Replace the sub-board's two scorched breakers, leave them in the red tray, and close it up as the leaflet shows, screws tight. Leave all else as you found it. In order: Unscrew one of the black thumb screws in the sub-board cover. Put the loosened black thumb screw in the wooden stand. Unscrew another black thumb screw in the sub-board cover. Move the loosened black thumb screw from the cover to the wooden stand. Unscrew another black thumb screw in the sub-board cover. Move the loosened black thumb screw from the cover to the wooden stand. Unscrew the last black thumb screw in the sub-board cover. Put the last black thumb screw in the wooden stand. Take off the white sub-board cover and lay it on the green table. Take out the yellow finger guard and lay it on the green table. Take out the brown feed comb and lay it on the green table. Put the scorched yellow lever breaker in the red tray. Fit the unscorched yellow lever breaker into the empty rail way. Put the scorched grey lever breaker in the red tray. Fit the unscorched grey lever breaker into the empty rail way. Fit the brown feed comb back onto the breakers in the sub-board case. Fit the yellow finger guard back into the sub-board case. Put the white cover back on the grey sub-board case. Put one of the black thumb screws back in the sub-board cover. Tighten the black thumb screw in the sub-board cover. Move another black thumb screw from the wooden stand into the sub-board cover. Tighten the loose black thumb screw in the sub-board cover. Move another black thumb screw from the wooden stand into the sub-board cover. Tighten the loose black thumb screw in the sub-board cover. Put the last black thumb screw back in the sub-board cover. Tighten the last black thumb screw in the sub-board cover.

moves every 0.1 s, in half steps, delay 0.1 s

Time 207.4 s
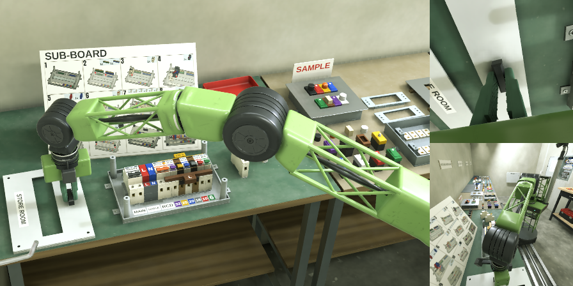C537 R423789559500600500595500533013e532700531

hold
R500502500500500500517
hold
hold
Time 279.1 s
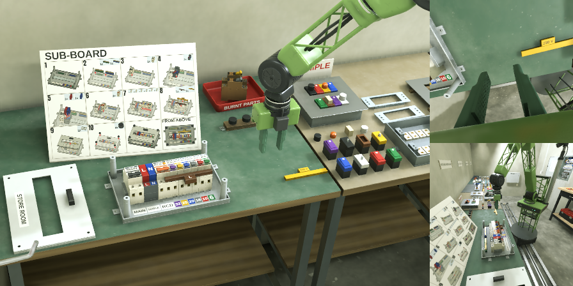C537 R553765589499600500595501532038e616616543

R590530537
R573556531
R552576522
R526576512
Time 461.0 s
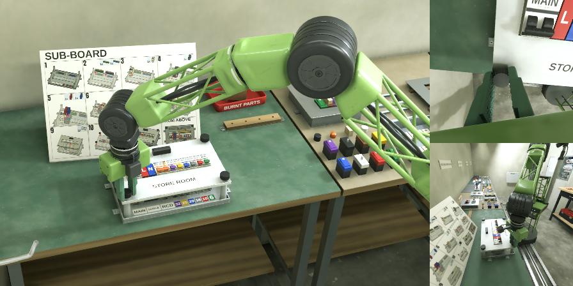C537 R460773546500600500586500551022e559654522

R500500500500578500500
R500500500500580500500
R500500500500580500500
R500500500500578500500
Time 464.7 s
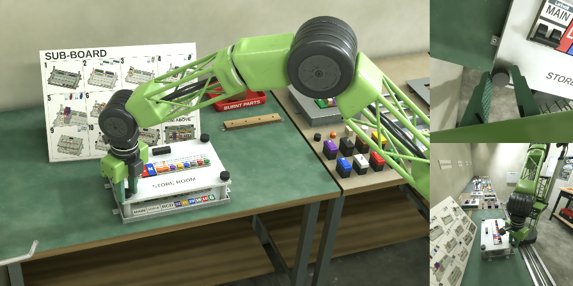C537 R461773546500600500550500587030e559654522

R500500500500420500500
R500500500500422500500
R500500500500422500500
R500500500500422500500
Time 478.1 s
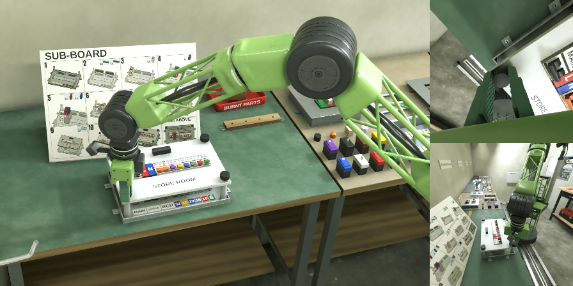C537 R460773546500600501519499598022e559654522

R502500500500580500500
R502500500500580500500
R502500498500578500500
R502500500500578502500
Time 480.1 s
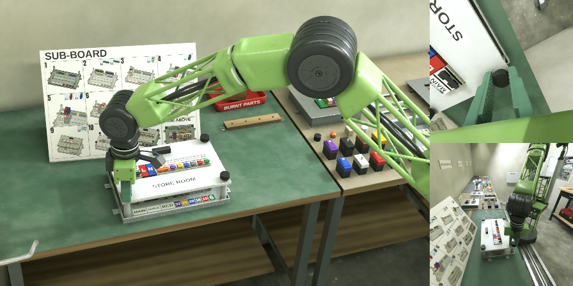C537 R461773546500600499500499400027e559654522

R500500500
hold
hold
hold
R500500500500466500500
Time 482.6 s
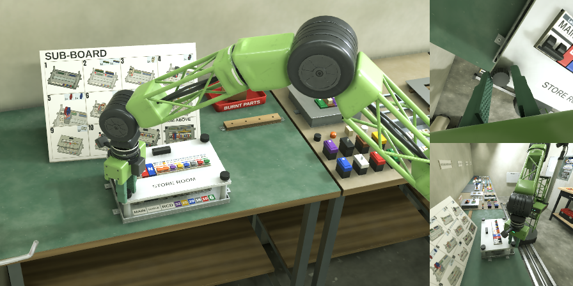C537 R461773546500600500535500594031e559653522

R500500500500422500500
R500500500500420500500
R500500500500420500500
R500500500500422500500
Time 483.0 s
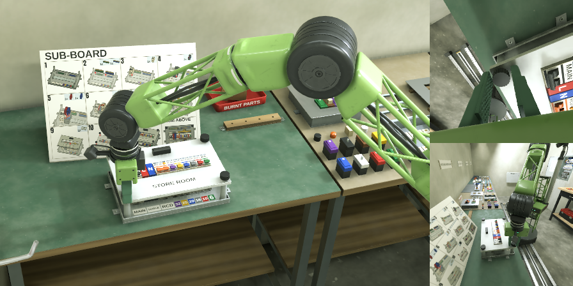C537 R461773546500600500468500595031e559654522

R500500500500422500500
R500500500500422500500
R500500500500422500500
R500500500500420500500
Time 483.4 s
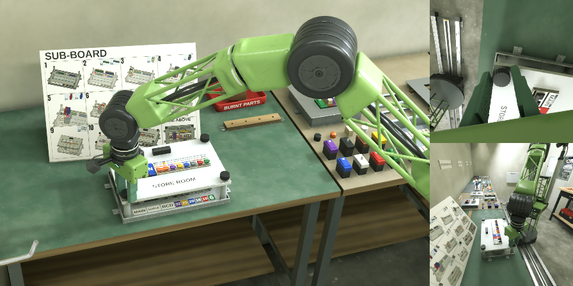C537 R461773546500600500420500560031e559653522

R500500500500420500500
R500500500500422500500
R500500500500422500500
R498500500500420500500
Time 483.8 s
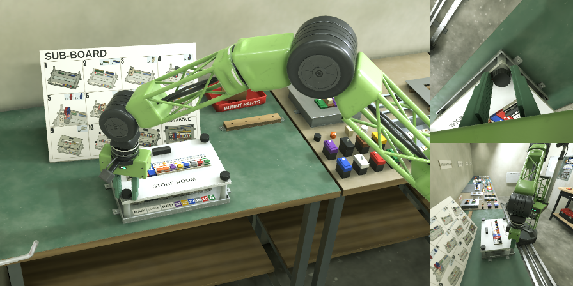C537 R461773546500600500400500503031e559653522

R498500500500420500500
R500500500500422500500
R500500500500422500500
R500500500500422500500
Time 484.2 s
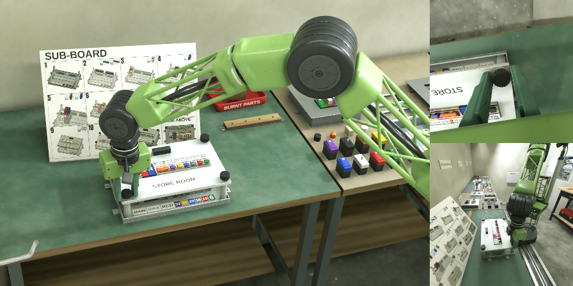C537 R460773546500600500416500445031e559654522

R500500500500422500500
R500500500500426500500
R500500500500454500500
hold
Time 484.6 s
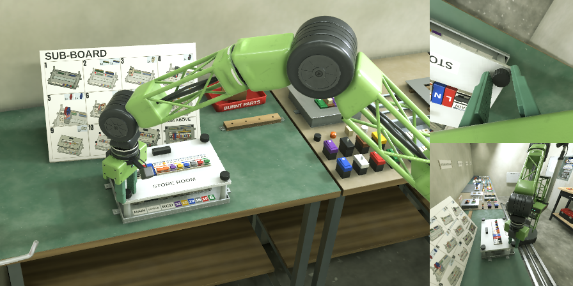C537 R460773546500600500454500411031e559654522

hold
R500500500500500500500
hold
R500500500500506500479
R500500500500534500500
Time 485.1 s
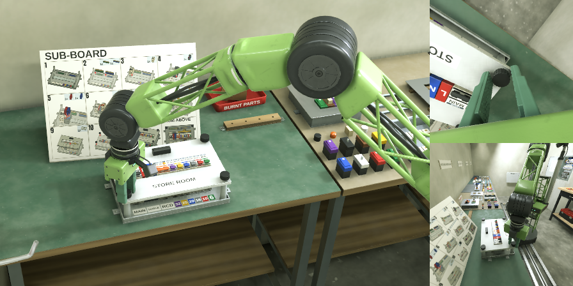C537 R460773546500600500460500408031e559654522

R500500500500564500500
R500500500500576500500
R500500500500578500500
R500500500500580500500
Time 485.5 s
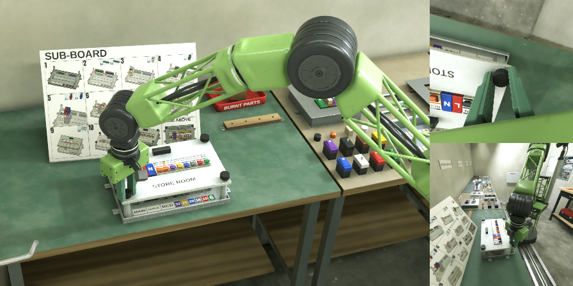C537 R460773546500600500427500431023e559654522

R500500500500580500500
R500500500500578500500
R500500500500578500500
R500500500500580500500
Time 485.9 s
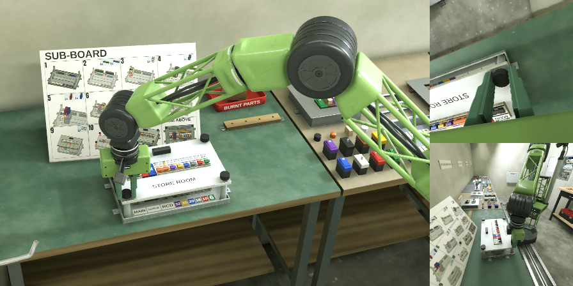C537 R460773546500600500401500485022e559654522

R500500500500580500500
R500500500500578500500
R500500500500578500500
R500500500500580500500
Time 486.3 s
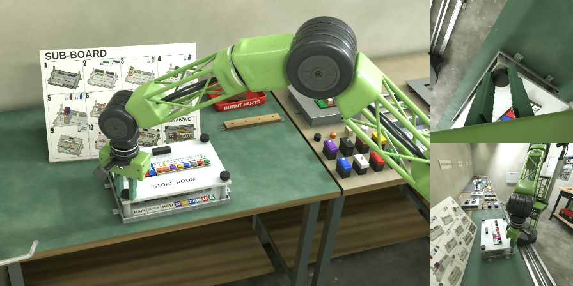C537 R460773546500600500414500551022e559654522

R500500500500580500500
R500500500500578500500
R500500500502578500500
R500500500502580500500
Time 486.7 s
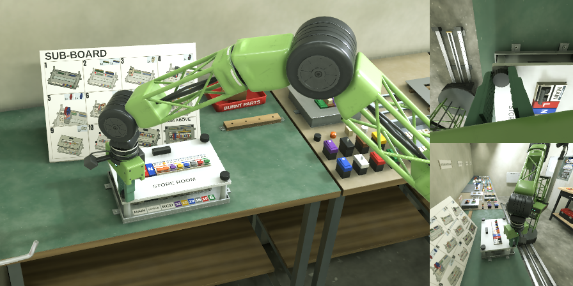C537 R460773546500600500459500591022e559654522

R500500500500580500500
R500500500502580500500
R500500500502580500500
R500500500500582500500
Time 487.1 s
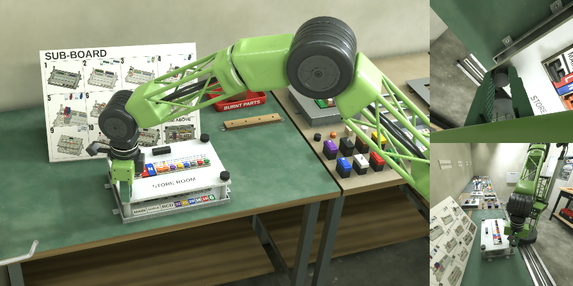C537 R460773546500600500517500598022e559654522

R500500500500582500500
R500500500500582500500
R500500500500582500500
R500500500500558500500
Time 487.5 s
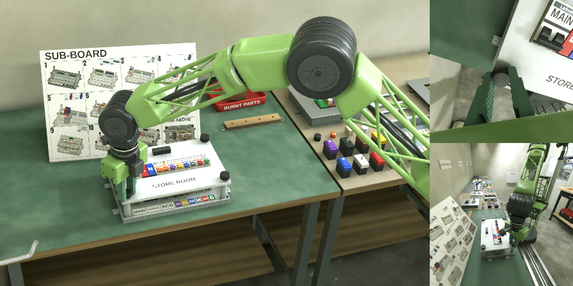C537 R460773546500600500570500571023e559654522

R500500500500526500500
hold
hold
R500500500500536500500
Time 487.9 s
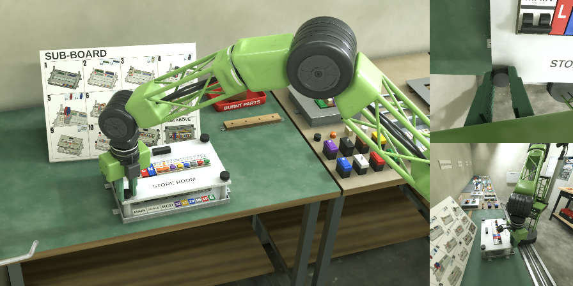C537 R460773546500600500582500557022e559654522

R500500500500568500500
R500500500500580500500
R500500500500582500500
R500500500500582500510
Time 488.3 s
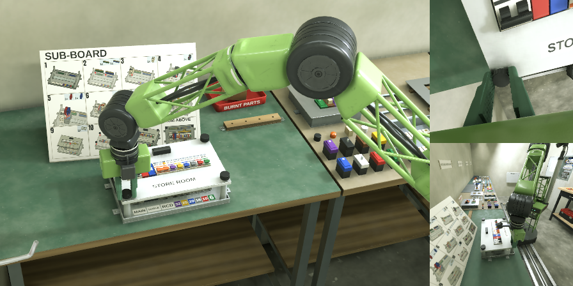C537 R460773546500600500599500514023e559654522

R500500500500560500500
R500500500500528500500
hold
hold
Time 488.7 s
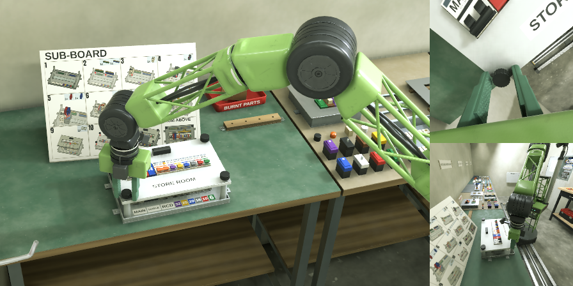C537 R460773546500600499598500478034e559654522

hold
R502478500
R503456503500500500504
R515442507
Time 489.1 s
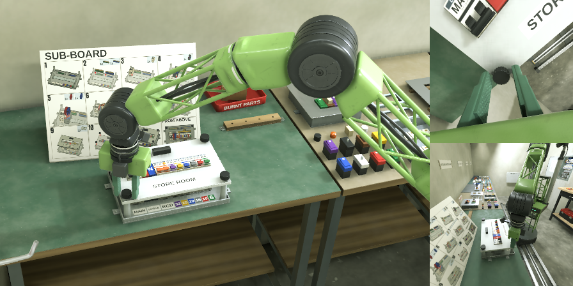C537 R461768546500600500598500478037e560652522

R528442512500500500509
R545440518
R556446523500500500511
R562448526
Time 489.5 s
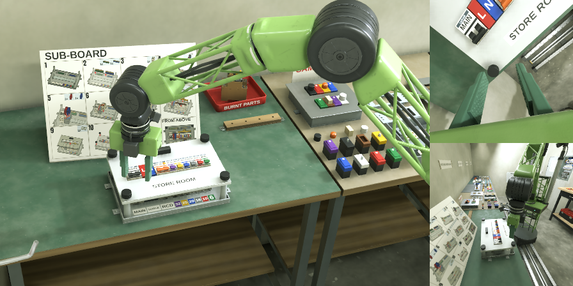C537 R470756550500600500598500478053e570642523

R565446529500500498512
R567446529
R566450527500500500507
R552458522
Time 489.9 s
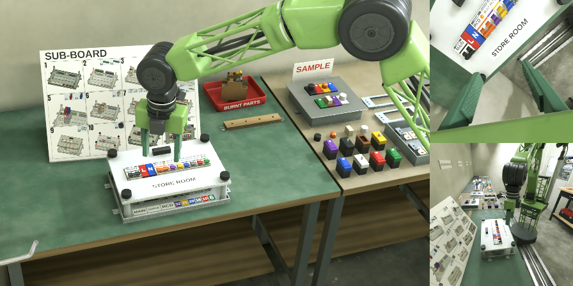C537 R485744556500600500598500479070e584631524

R537470519
R519486508
hold
hold
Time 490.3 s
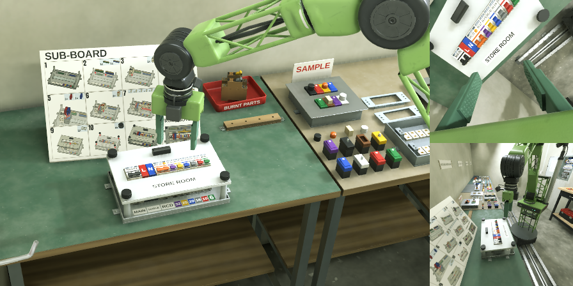C537 R490740558500600500598500479070e589627525

hold
hold
hold
hold
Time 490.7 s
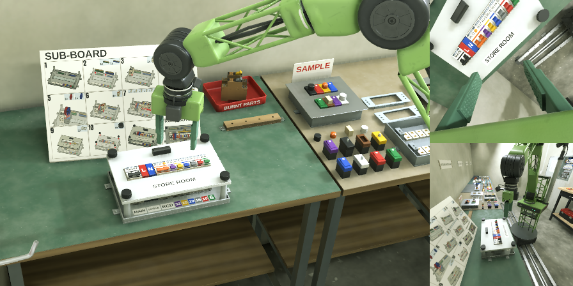C537 R490740558500600500598500479070e589627525

hold
hold
hold
hold
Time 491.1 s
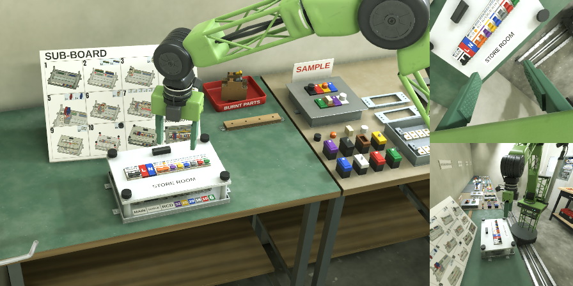C537 R490740558500600500598500479070e588627525

done
